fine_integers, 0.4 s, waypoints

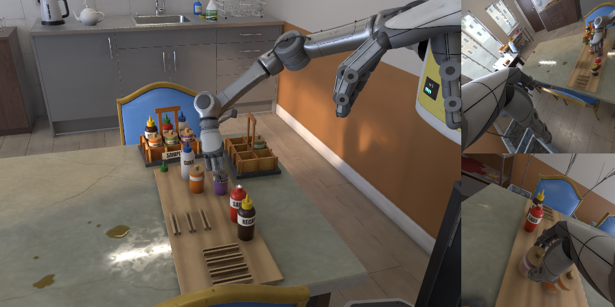R 624 -306 87, -16 2 -99, 8 100 0, 52, tips 13 17 134, 26 84 135, 7 85 135, -11 44 71. L 454 400 589, 0 0 -100, -91 42 0, 104, tips 9 10 133, 25 -112 135, 7 -113 135, -11 -113 131. Base. Camera 694 829 763, -8 -88 -47, -100 8 1
62356,-30627,8681,-1250,-29819,-135,5199,1300,1659,13408,2596,8442,13534,681,8515,13549,-1064,4360,7131,45365,39978,58937,16918,-26451,23,10370,876,996,13308,2489,-11244,13485,651,-11257,13531,-1133,-11317,13131,0,0,0

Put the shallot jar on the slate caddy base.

62328,-30591,8462,-1237,-29842,-115,5161,1331,1648,13398,2598,8421,13532,676,8490,13543,-1062,4360,7140,45338,39947,58945,16915,-26451,24,10370,877,991,13309,2492,-11246,13485,653,-11257,13531,-1133,-11317,13131,6,26,1
